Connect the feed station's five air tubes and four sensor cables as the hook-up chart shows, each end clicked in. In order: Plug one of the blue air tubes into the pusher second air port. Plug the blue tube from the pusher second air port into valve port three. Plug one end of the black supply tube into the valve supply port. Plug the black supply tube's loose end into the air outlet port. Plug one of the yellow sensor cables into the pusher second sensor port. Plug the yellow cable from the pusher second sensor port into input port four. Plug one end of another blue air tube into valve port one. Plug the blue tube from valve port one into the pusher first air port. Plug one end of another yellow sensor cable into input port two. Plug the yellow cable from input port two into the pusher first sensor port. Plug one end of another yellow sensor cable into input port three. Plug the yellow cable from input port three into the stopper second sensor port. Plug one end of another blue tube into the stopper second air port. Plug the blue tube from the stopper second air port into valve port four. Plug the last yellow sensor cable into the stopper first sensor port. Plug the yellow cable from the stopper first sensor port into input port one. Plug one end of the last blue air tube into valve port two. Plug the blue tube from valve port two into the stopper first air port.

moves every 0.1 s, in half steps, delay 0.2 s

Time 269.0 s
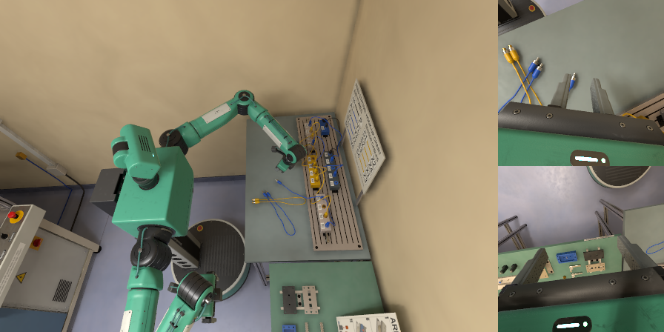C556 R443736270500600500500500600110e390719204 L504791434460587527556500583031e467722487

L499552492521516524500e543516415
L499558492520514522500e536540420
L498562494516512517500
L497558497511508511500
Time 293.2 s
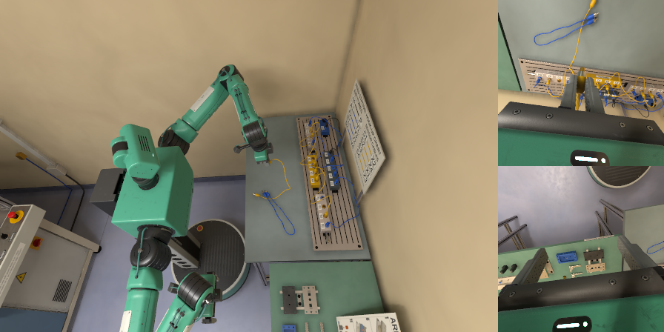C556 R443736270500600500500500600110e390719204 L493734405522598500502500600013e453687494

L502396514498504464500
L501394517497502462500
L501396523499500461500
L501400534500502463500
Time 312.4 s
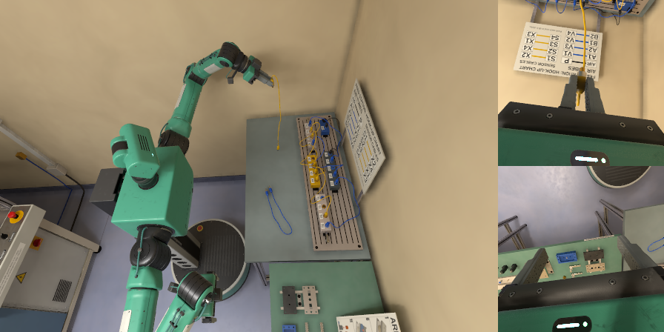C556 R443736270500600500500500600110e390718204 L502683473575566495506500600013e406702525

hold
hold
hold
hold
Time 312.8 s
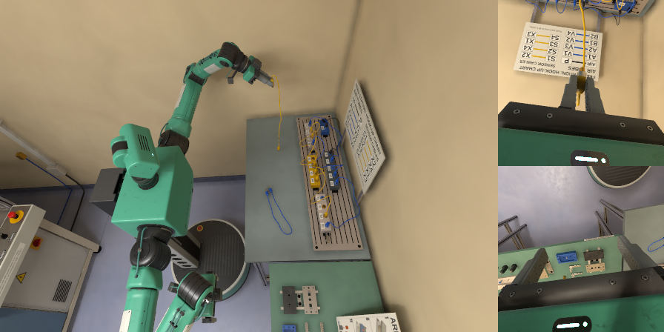C556 R443736270500600500500500600110e390718204 L502683473575566495506500600013e406702525

hold
hold
hold
hold
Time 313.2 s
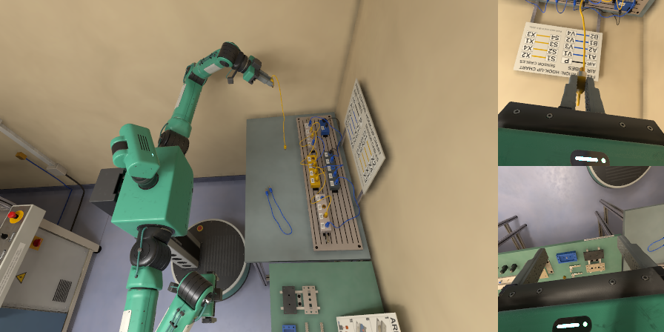C556 R443736270500600500500500600110e390718204 L502683473575566495506500600013e406702525

hold
hold
hold
hold
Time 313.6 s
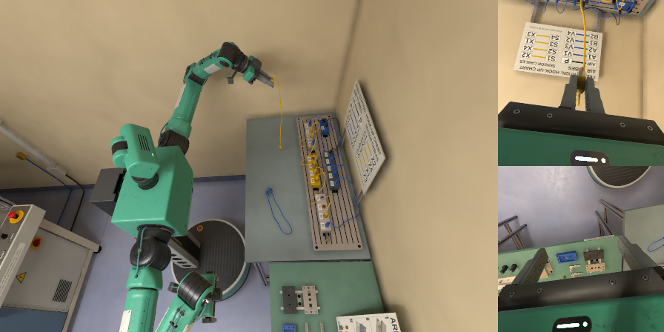C556 R443736270500600500500500600110e390718204 L502683473575566495506500600013e406702525

hold
hold
hold
hold
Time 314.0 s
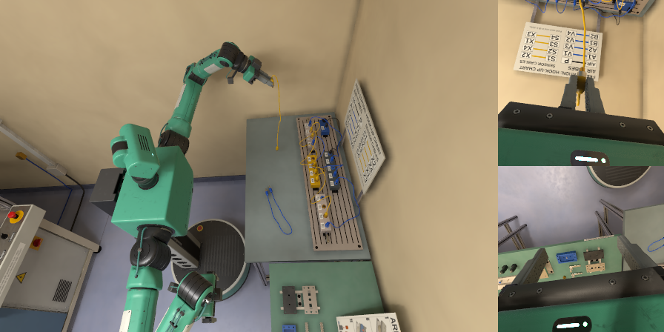C556 R443736270500600500500500600110e390718204 L502683473575566495506500600013e406702525

hold
hold
hold
hold
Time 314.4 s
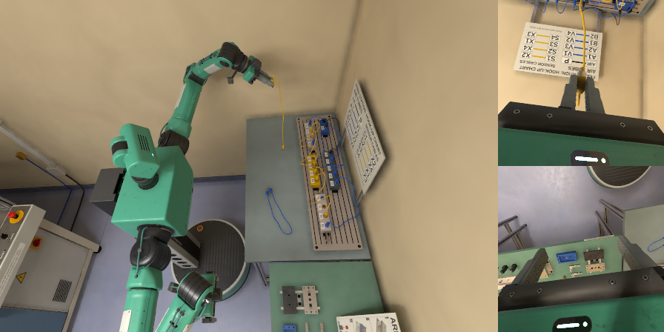C556 R443736270500600500500500600110e390718204 L502683473575566495506500600013e406702525

hold
L498514496
L502532490
L507552484
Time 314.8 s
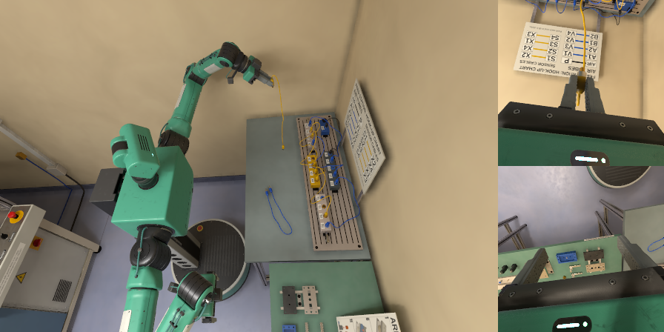C556 R443736270500600500500500600110e390718204 L502683473575566495506500600013e406703525

L511568478
L513586475499500503500
L516598470
L516604470500502504500
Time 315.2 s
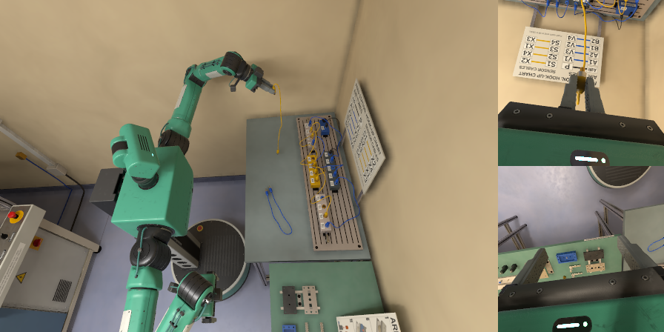C556 R443736270500600500500500600110e390718204 L504694470575566496506500600013e405706526

L515604468e504514500
L518602465501500502500e514504497
L521598461501500502500
L526592453
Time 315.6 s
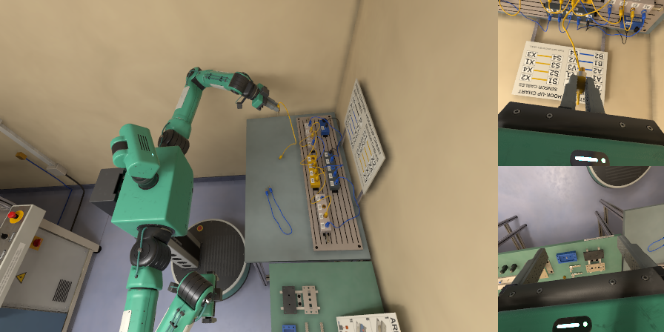C556 R443736270500600500500500600110e390718204 L508716464573569495506500600013e405710526

L533586443
L538578435
L541570431499500503500
L544566428
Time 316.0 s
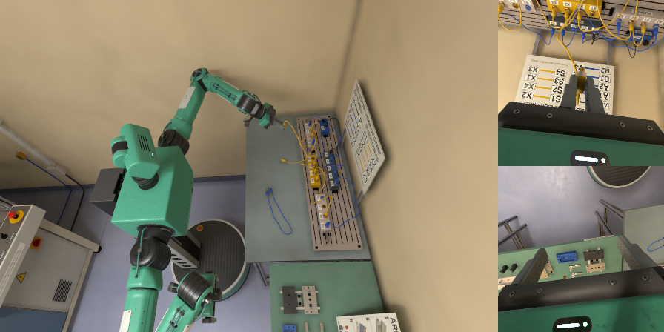C556 R443736270500600500500500600110e390719204 L515736454572569496506499600013e413710524

L544566428e592498455
L543566426e589500453
L544566428
L544566428
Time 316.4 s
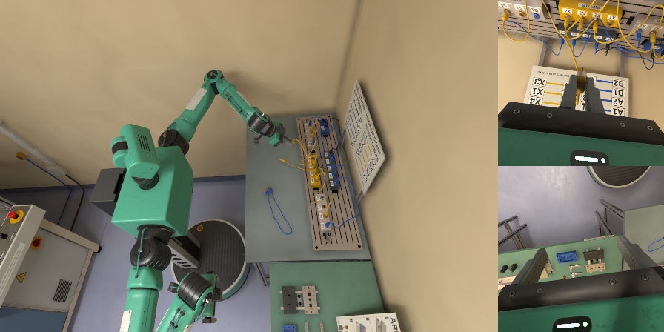C556 R443736270500600500500500600110e390718204 L526753437571570496506500600013e436710514

L546566427500502500500
L546564427
L546564427e575526430
L544564428e570526428
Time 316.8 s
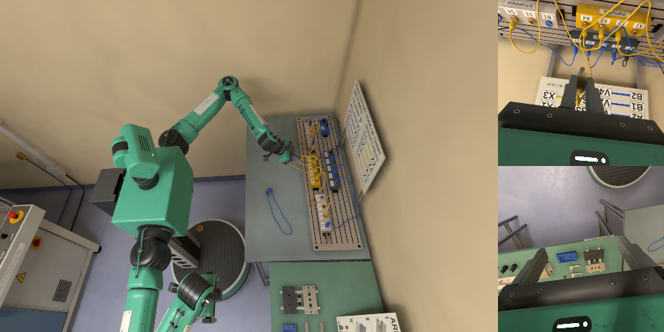C556 R443736270500600500500500600110e390719204 L536768421571571496506500600013e454715501

L546562427500500500500e566532425
L547560426e559536424
L549556424e556540416
L549554424e551536414
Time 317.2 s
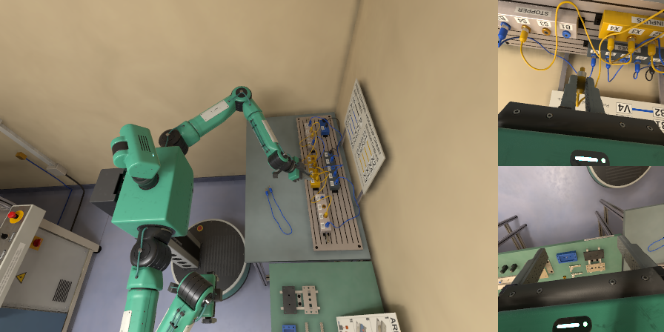C556 R443736270500600500500500600110e390718204 L545780407571571496506500600013e464720490

L546550429
L535550444
L527546461
L516538481
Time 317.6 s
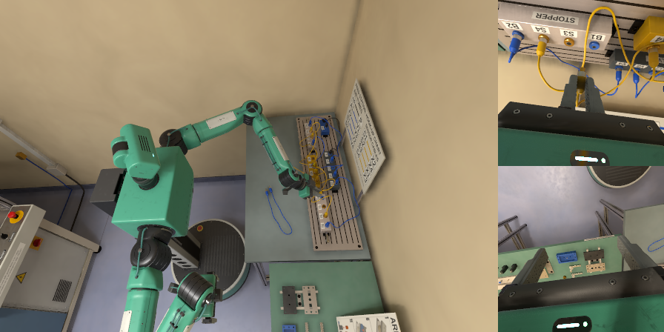C556 R443736270500600500500500600110e390719204 L555793390570571496506500600013e475727472

L507528491
L501514497
hold
hold
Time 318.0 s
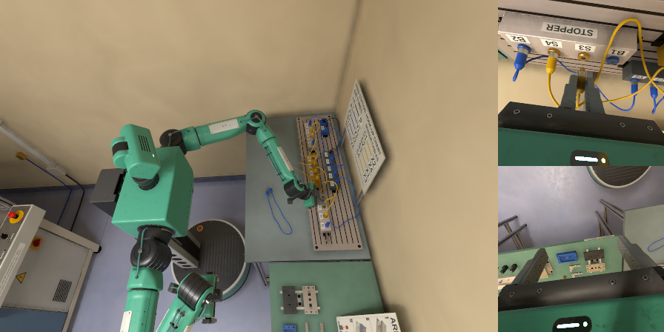C556 R443736270500600500500500600110e390718204 L559802384570571496506500600013e478734464

hold
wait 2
L500496504
hold
hold
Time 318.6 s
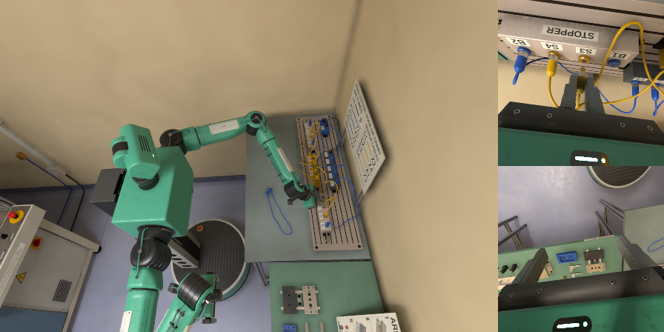C556 R443736270500600500500500600110e390718204 L559803384570571496506500600013e478734464

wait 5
L496502502e502498495
L494508502e502500495
L494510502
L494510502
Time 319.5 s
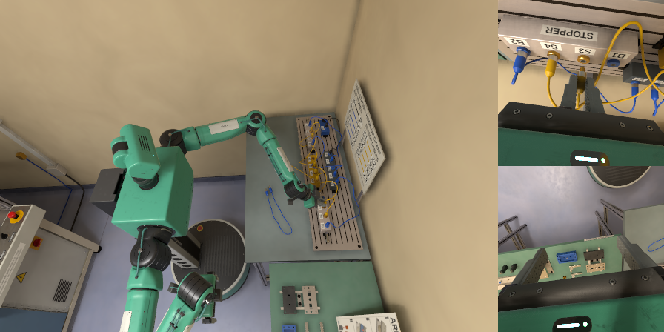C556 R443736270500600500500500600110e390718204 L559803384570571496506500600013e478734464

L496508502
L498506501
L501504502
L503502503
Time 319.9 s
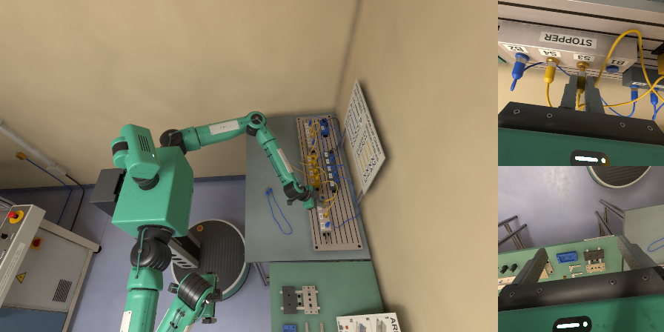C556 R443736270500600500500500600110e390719204 L559805384570571496506500600013e478735464

hold
L501504502
L501506502
L501510502
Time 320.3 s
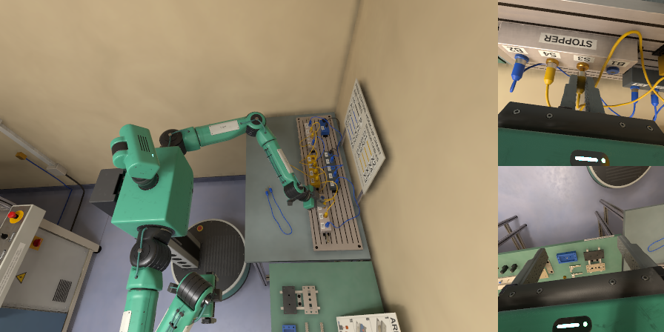C556 R443736270500600500500500600110e390719204 L559806384570571496506500600013e478736463

L499512503
L499516503
L499520503
L499522503
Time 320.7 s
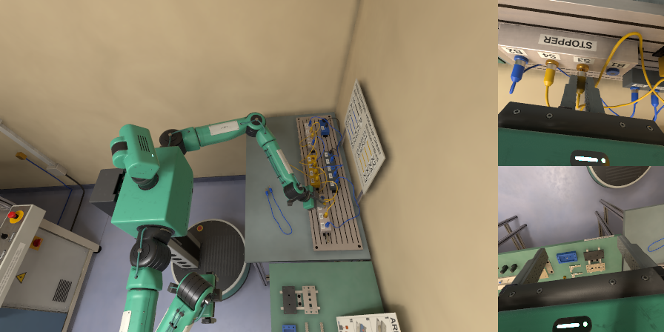C556 R443736270500600500500500600110e390718204 L559807384571570496506500600013e478736463

L499526503
L499526503
L497528503
L497532503
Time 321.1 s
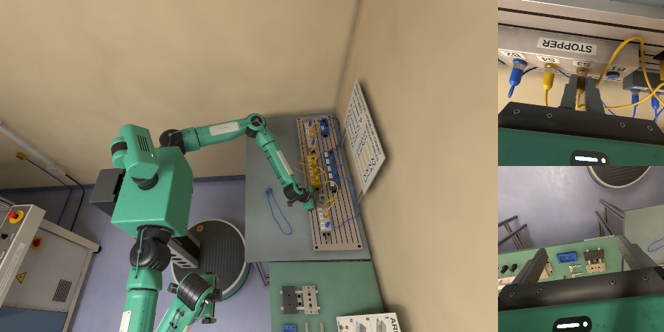C556 R443736270500600500500500600110e390718204 L559808384572569496506500600013e478738463

L497536503
L499502503500500504500
hold
hold
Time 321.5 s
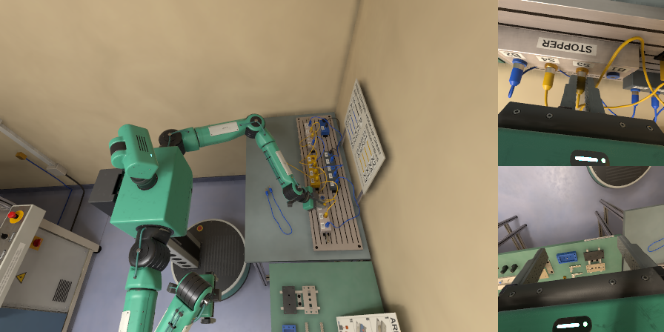C556 R443736270500600500500500600110e390718204 L559808384573568496506500600013e477739463

hold
hold
hold
L496498502501500502500
